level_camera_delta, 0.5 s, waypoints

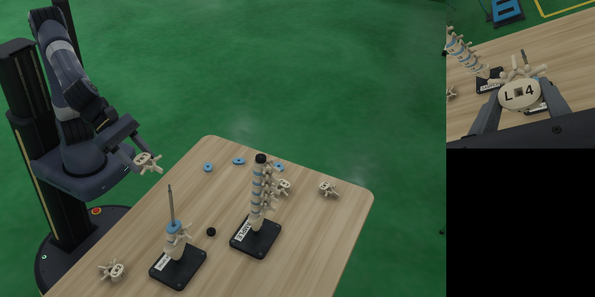R -208 731 843, 66 65 -38, -50 1 -87, 52. Base. Camera 1089, 0 63 77, 100 0 0

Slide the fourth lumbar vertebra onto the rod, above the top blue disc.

R571509443500500500493 B500500500
